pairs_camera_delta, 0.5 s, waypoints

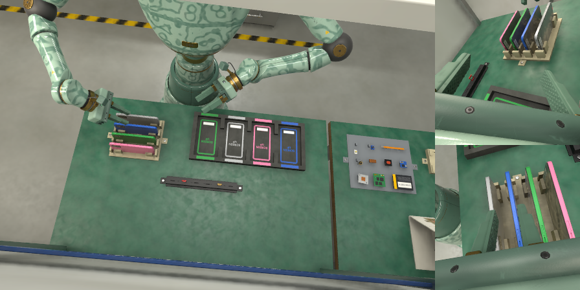R -329 -99 1077, 65 31 69, -8 94 -35, 28. L -55 -148 1081, -84 54 7, -25 -50 83, 98. Base. Camera 1131, 8 -34 -94

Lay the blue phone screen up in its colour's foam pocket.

R: position x=-15 y=+26 z=+52 rotation rx=-0.6 ry=-0.5 rz=+0.1 | L: position x=+0 y=+0 z=+0 | base forward=+0 left=+0 turn_left=+0.0
